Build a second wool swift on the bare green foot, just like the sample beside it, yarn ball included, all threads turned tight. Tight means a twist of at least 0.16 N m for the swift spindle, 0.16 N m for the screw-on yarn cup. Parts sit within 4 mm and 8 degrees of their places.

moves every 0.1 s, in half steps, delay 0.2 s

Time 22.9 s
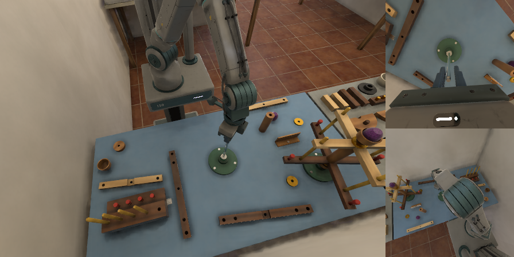C558 R527646330500600500550500587021e500533394

R500500500498380499500
R500500500500380500500
R498498499499380502500
R500498500499380502500
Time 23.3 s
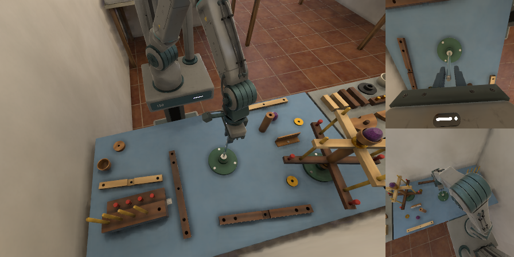C558 R527646330500600500460500592021e493532390

R500500500500382500500
R500500500500382500500
R498500499500380500500
R500500500499380502500
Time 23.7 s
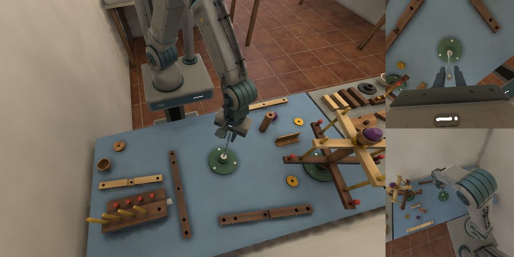C558 R527646330500600500409500542021e490532388

R500500500499380502500
R500500500501380503500
R497500501502380501500
R498500499502380501500
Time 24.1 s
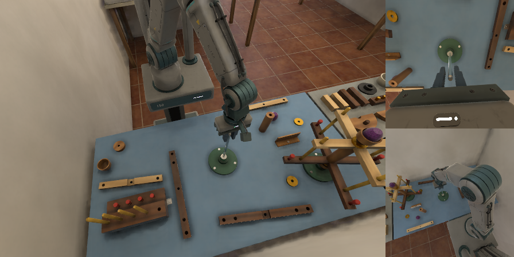C558 R527646330500600500413500451021e485531385

R500500500500382500500
R500500500499382502500
R500500500499380502500
R500500500500380500500
